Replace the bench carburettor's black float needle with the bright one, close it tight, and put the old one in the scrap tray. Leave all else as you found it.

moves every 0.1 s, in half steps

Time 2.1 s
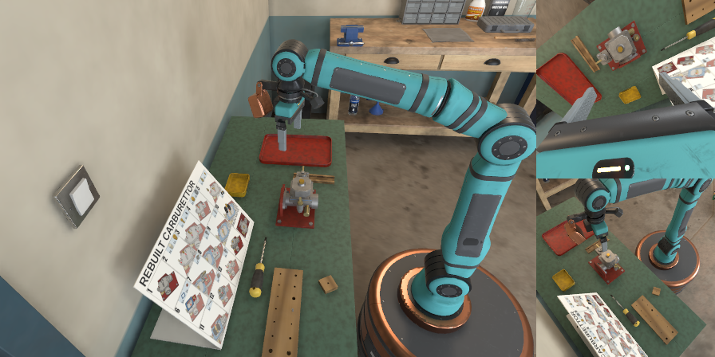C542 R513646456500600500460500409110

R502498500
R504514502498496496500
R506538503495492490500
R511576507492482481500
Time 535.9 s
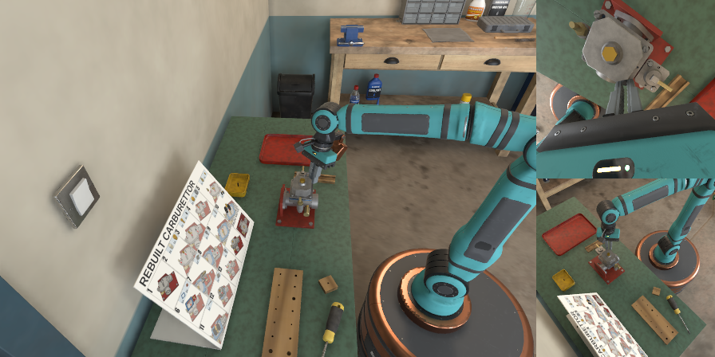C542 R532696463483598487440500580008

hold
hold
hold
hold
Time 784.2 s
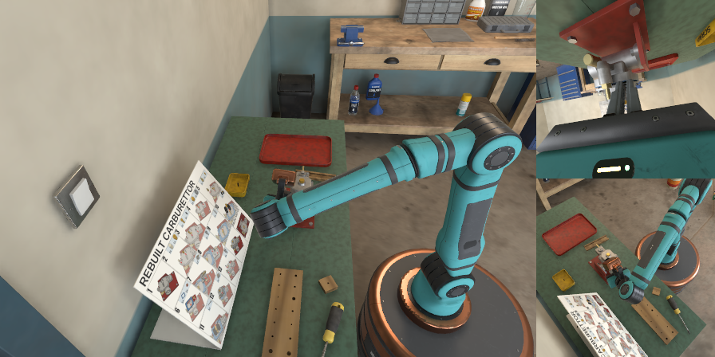C542 R514697443529550581406500534006

hold
hold
hold
hold
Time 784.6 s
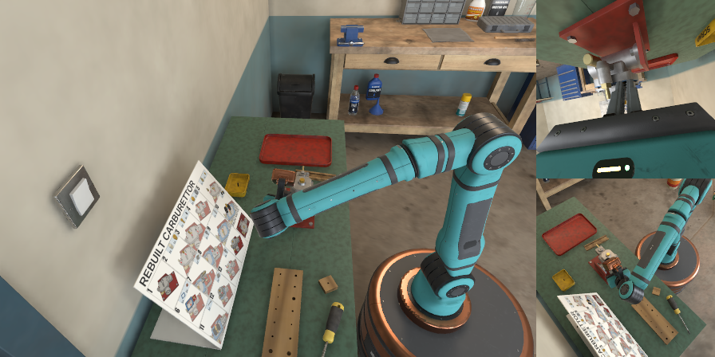C542 R513697443529550581406500534006

hold
hold
hold
hold
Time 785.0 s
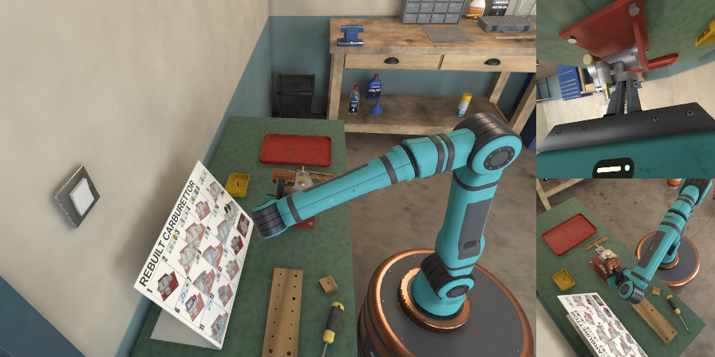C542 R513697443529550581406500534006

hold
hold
hold
hold
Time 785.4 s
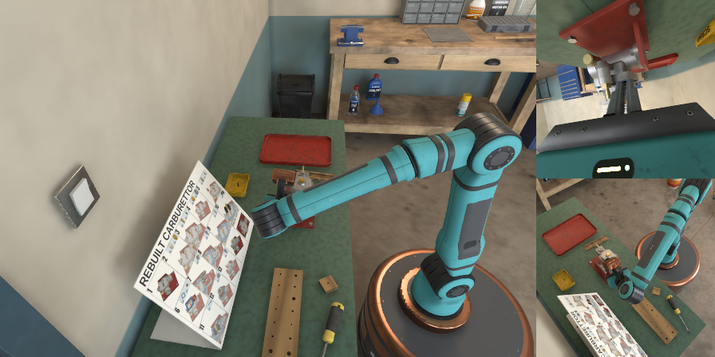C542 R513697443529550581406500534006

hold
hold
hold
hold
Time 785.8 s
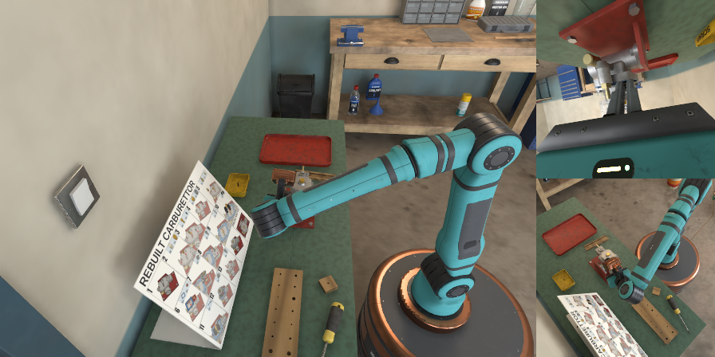C542 R513697443529550581406500534006

hold
hold
hold
hold
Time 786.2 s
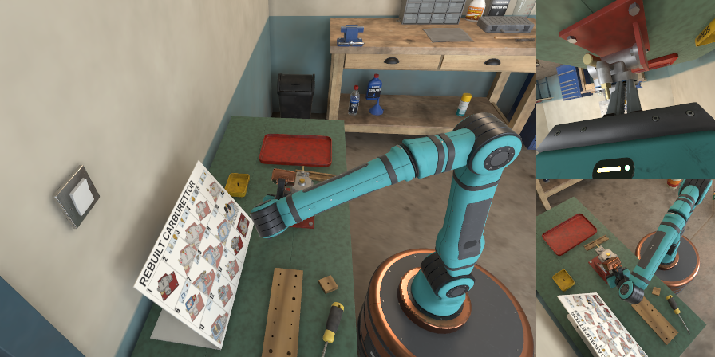C542 R513697443529550581406500534006

hold
hold
hold
hold
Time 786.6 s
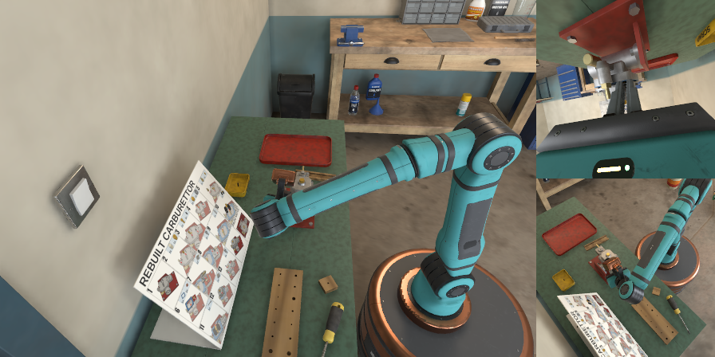C542 R513697443529550581406500534006

hold
hold
hold
hold
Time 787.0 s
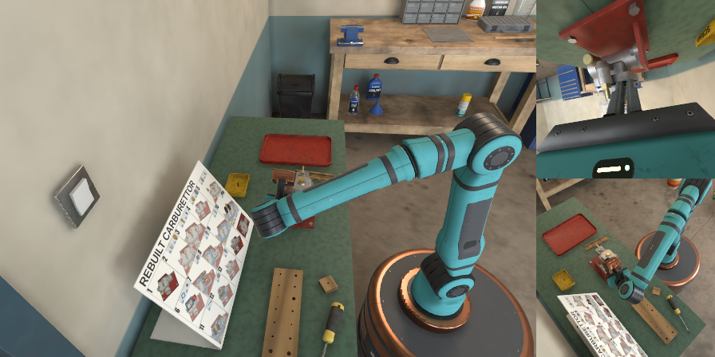C542 R513697443529550581406500534006

hold
hold
hold
hold
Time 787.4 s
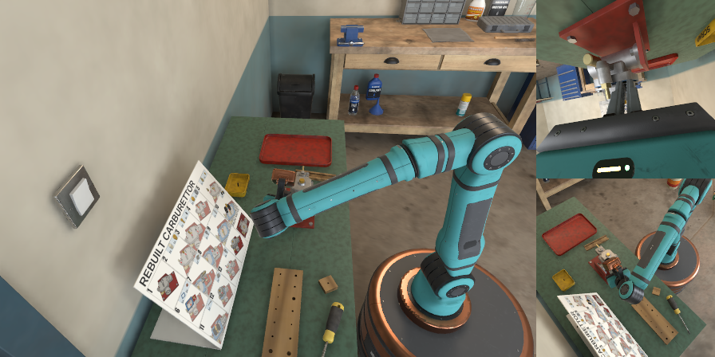C542 R513697443529550581406500534006

hold
hold
hold
hold
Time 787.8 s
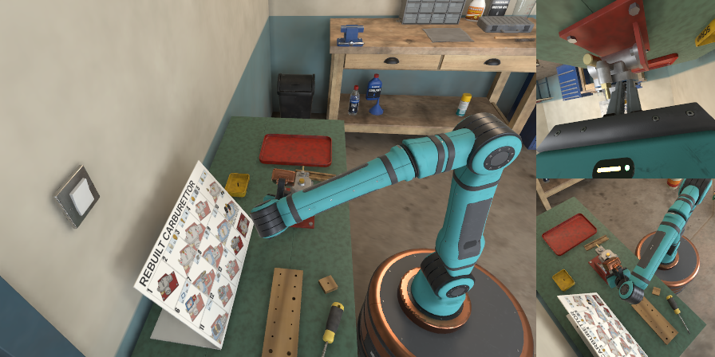C542 R513697443529550581406500534006

hold
hold
hold
hold
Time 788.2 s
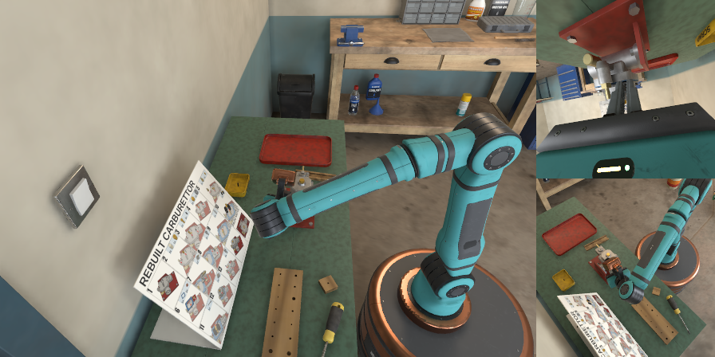C542 R513697443529550581406500534006

hold
hold
hold
hold
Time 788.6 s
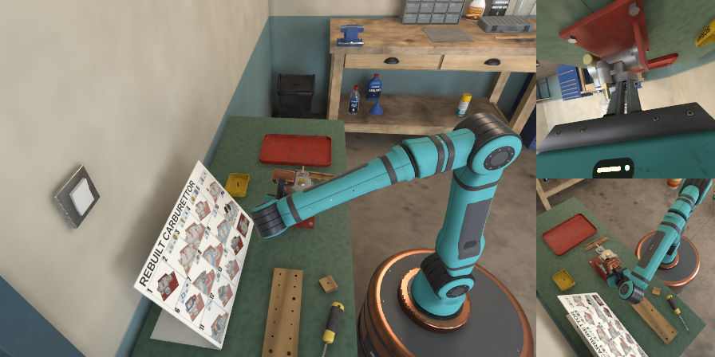C542 R513697443529550581406500534006

hold
hold
hold
hold
